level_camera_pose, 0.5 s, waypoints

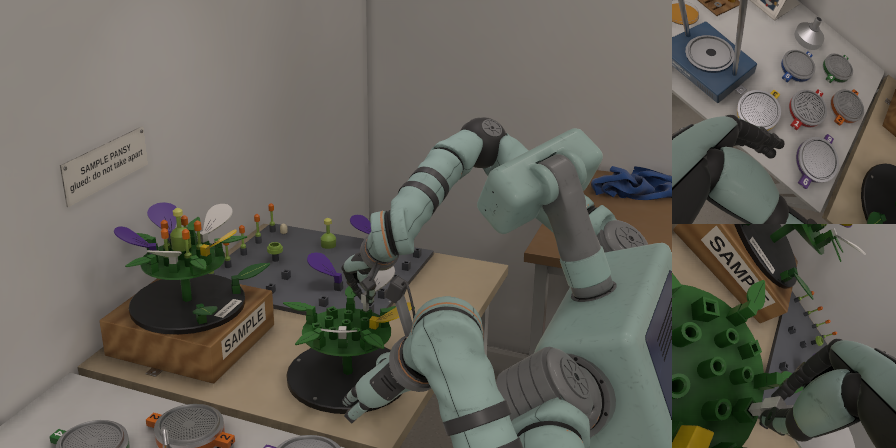R 31 771 1412, 19 96 22, -70 -3 72, 1, tips 13 30 105, 13 51 105, 5 36 58. L 34 642 959, 5 48 88, 73 -62 29, 81, tips 13 10 103, 18 -89 104, 3 -89 105. Base. Camera 1680, -1 41 91, 100 3 0
R508693603519596522430497572001t500500500i500500500m500500500 L509660490505548588573438529081t500500500i500500500m500500500 B500500500

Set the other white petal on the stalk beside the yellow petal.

R508697603519596522430498572000t501505498i501496499m500500499 L509660490505547588573438529081
